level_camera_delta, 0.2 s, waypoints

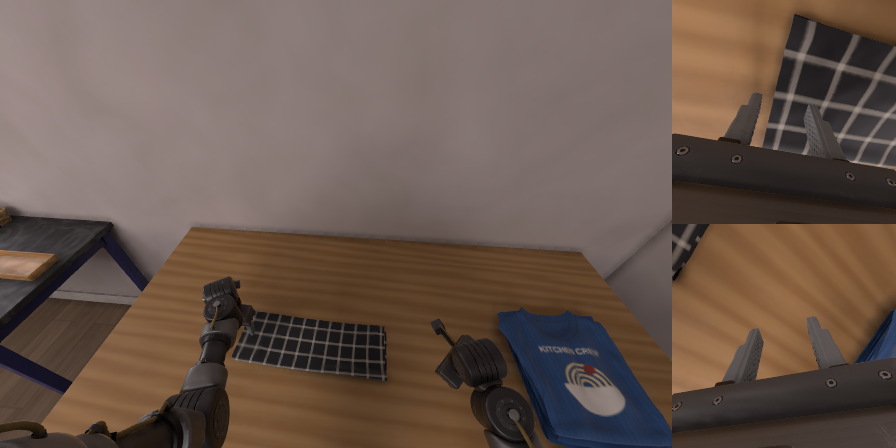R 294 717 274, 11 93 36, 70 -33 63, 50. L -302 821 408, 7 100 -1, 99 -7 -14, 49. Base. Head 7 41. Camera 1648, 0 66 75, 100 0 0

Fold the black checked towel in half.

R500500500 L500510500 B500500500
